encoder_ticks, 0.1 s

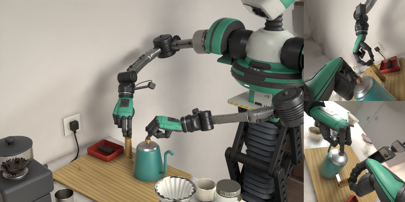R joints 35 78 -48 103 93 -46 -26, 453 -329 161, 0 0 -100, 76 65 0, 16, tips 14 30 123, 23 60 125, 6 63 125, -10 42 56, -22 41 51. L joints 75 10 -112 94 -24 -42 109, 440 -220 172, 44 -48 -76, -51 56 -65, 0, tips 21 -44 80, 17 -51 125, 6 -44 75, -10 -40 66, -22 -39 60. Torso joints 459. Base. Camera 1292 697 811, -64 -68 -37, -72 69 -1
2450,2931,1498,3215,3101,1525,1756,16,14,30,123,23,60,125,6,63,125,-10,42,56,-22,41,51,2896,2157,777,3114,1773,1568,3293,0,21,-44,80,17,-51,125,6,-44,75,-10,-40,66,-22,-39,60,459,0,0,2048

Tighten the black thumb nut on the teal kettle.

2451,2933,1499,3214,3105,1524,1753,1,17,51,117,21,49,121,5,49,119,-10,43,56,-21,40,52,2891,2154,772,3105,1773,1572,3294,0,21,-45,80,18,-46,123,6,-43,75,-10,-40,67,-22,-39,59,459,0,0,2048
